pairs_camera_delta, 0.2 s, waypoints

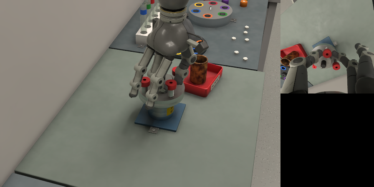R 78 -31 964, 2 79 61, -78 39 -48, 28, tips 0 -27 176, 30 95 176, 0 24 178, -30 96 175. Camera 711, -2 -79 -61

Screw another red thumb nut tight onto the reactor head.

position x=-3 y=-1 z=-4 rotation rx=+0.1 ry=-0.1 rz=+0.0 grip=+9 thumb thumb_x=+0 thumb_y=-6 thumb_z=+0 index index_x=+0 index_y=+7 index_z=-4 middle middle_x=+0 middle_y=+5 middle_z=+0 ring ring_x=+0 ring_y=+7 ring_z=-3
